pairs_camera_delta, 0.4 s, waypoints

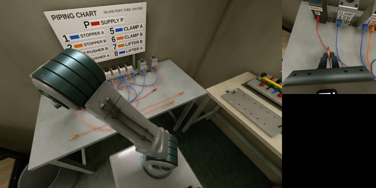R -441 60 667, -29 36 89, 74 -51 44, 13. Base. Head -24 49. Camera 639, 0 -65 -76

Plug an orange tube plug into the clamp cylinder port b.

position x=-1 y=-54 z=+73 rotation rx=+0.3 ry=+11.2 rz=+12.8 grip=-13 | base forward=+0 left=+0 turn_left=+0.0
